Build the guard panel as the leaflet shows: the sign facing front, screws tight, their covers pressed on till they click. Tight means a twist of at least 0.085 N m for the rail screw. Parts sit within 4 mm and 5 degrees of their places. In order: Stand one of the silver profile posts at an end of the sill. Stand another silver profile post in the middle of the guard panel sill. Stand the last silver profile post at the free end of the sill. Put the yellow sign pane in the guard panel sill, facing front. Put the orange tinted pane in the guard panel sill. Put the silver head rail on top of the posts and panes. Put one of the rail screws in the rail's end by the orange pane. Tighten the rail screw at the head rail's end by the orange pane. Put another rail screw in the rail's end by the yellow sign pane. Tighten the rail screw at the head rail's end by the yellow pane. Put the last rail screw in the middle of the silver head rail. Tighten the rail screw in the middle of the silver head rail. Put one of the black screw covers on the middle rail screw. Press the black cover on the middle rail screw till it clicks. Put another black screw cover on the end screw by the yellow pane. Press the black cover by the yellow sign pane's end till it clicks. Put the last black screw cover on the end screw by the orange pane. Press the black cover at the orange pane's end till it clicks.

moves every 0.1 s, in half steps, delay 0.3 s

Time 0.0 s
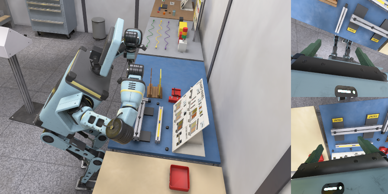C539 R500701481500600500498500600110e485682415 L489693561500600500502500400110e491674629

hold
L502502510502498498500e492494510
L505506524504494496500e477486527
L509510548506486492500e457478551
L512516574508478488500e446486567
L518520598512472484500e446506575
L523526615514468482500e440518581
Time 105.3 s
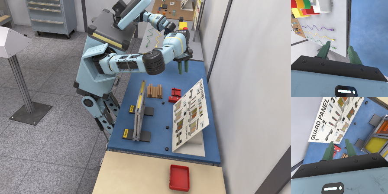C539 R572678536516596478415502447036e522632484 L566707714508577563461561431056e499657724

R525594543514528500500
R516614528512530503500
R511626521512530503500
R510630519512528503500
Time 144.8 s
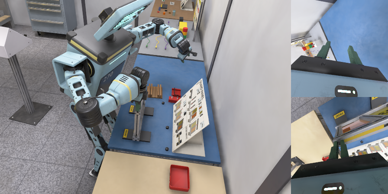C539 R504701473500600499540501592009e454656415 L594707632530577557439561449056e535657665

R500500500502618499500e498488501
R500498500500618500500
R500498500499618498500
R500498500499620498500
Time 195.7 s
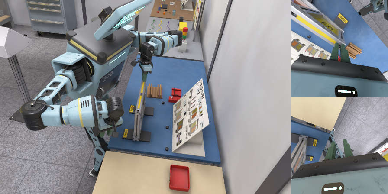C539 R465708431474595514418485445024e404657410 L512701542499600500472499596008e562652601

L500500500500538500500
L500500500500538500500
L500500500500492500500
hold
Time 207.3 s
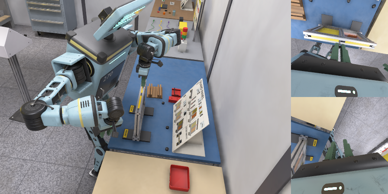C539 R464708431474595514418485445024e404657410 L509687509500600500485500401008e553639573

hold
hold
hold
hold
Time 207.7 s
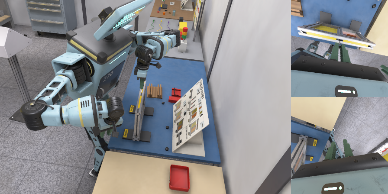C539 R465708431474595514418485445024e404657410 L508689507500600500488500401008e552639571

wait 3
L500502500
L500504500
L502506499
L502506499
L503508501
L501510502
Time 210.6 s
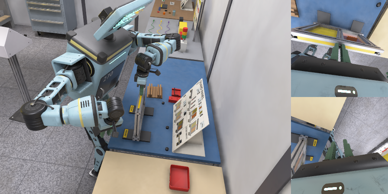C539 R465708431474595514418485445024e404657410 L508701507500600500488500401008e554645570

hold
hold
hold
hold
L502500499500548500500
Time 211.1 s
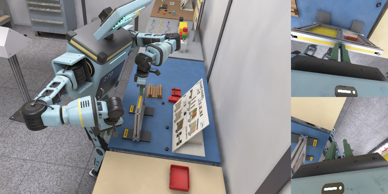C539 R465708431474595514418485445024e404657410 L508701507500600500489500401008e554645570

L502500499500594500500
L502500499497610499500
L500500500497612499500e503512501
L500500500500614500500
L502500499502612499500
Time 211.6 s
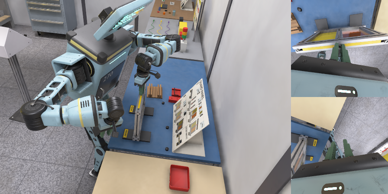C539 R465708431474595514418485445024e404657410 L508701507500600500447500415008e554647570

L502500499500614500500
L501500497499614498500e498508496
L501500497499614498500
L499500498499612498500
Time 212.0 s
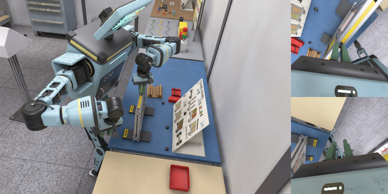C539 R465708431474595514418485445024e404657410 L508701507499600500401499484008e554650570

L499500498500612500500
L501500497500614500500
L501500497500614500500e501506497
L499502498499614498500
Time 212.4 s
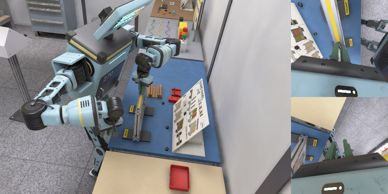C539 R465708431474595514418485445024e404657410 L508701507499600500422500563008e554653569

L499502498499612498500
L500502500500612500500
L500502500500614500500e500506500
L500502500500608500500
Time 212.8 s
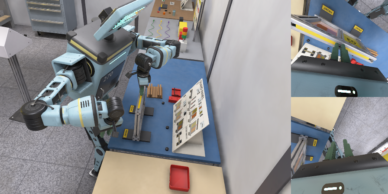C539 R465708431474595514418485445024e404657410 L508701507500600500497500600008e554655568

L500502500500582500500
L500502500500554500500
L500502500500542500500
L500502500500538500500
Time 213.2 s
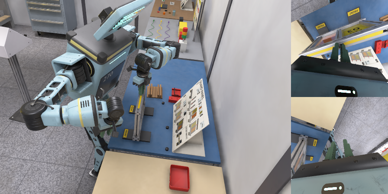C539 R465708431474595514418486445024e404657410 L508701507500600500569500572008e554657568

L500502500500536500500
L500502500500536500500
L500502500500538500500
L500502500499538498500
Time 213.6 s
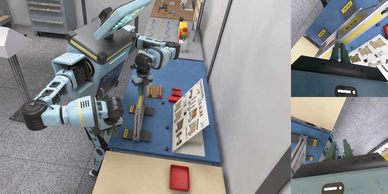C539 R465708431474595514418485445024e404657410 L508701507500600500589500546008e554658568

L500502500499536498500e500496500
L500502500500536500500
L500502500500538500500
L500502500500542500500
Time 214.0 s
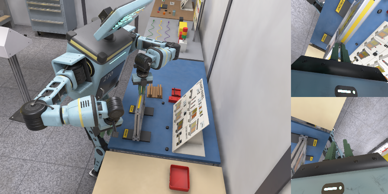C539 R465708431474595514418485445024e404657410 L508701507500600500598500520008e554659568

L500502500500568500500
L500502500500590500500
L500502500500564500500
L500502500500524500500
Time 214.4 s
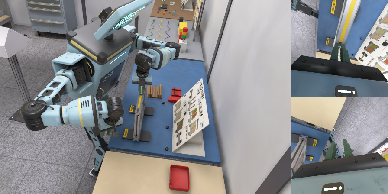C539 R465708431474595514418485445024e404657410 L508701507500600500599500488008e554659568

hold
hold
L500502500500498500515
L500502500500488500510e502482504
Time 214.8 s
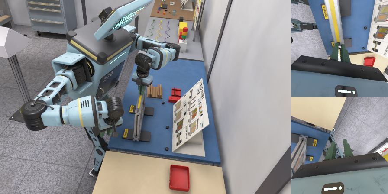C539 R465708431474595514418485445024e404657410 L508701507500600500588500452008e554660568

L500500500500448500500e501458506
L501496502502404499500
L503496501502384499500
L502500499500380500500e499484503
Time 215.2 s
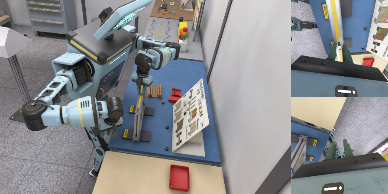C539 R465708431474595514418485445024e404657410 L508701507500600500591500459018e554659568

L502500499499382498500
L500498500500382500500
L498500501500380500500
L500500500500380500500e499482503
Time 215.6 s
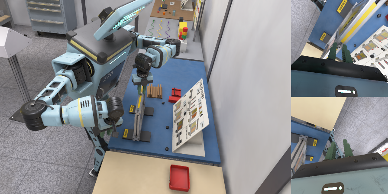C539 R465708431474595514418486445024e404657410 L508701507500600500591500541018e554653569

L500500500500382500500
L500500500500382500500
L500500500500380500500e499484503
L500500500500380500500
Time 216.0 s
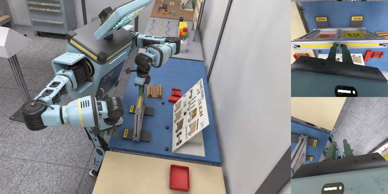C539 R465708431474595514418485445024e404657410 L508701507500600500525500597018e554650569

L500500500500382500500
L500500500500382500500e497480504
L500498500500382500500
L500500500500382500500
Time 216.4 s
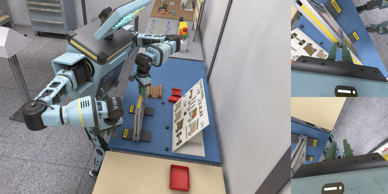C539 R465708431474595514418485445024e404657410 L508701507500600500440500580018e554647570

L499500498498380501500e497480504
L500500500500380500500
L500500500500382500500
L500500500500382500500e495476503
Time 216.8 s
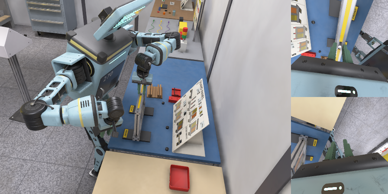C539 R465708431474595514418485445024e404657410 L508701507500600500400500504018e553643570

L500500500498382501500
L500500500498380501500e493474504
L500500500500380500500
L500498500500382500500
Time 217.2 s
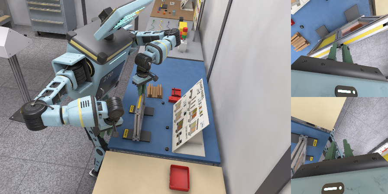C539 R465708431474595514418485445024e404657410 L508701507500600500434500425018e552638570

L500500500500382500500e488472499
L500500500498388501500
L500500500498430501500
L498500501501474502500
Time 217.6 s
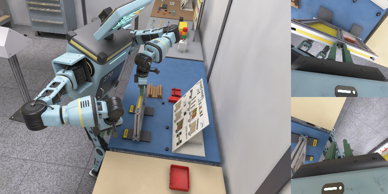C539 R465708431474595514418485445024e404657410 L508701507501600500517500402018e550633571

L500500500
hold
L500500500500502500482
hold
